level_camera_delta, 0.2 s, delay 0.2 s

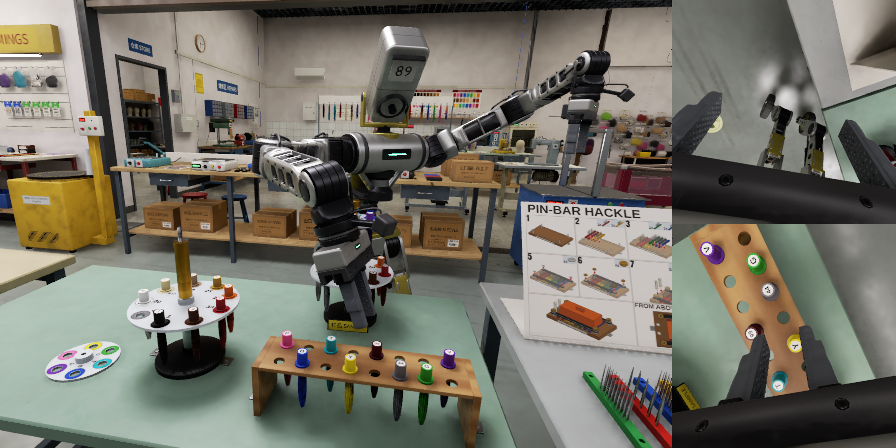R 49 276 499, 31 94 -14, -40 0 -91, 29. L 640 37 972, 1 100 0, -70 0 -72, 110. Base. Camera 477, 1 26 97, 100 -2 0

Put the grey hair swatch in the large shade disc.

R558541489500500500500 B500500500
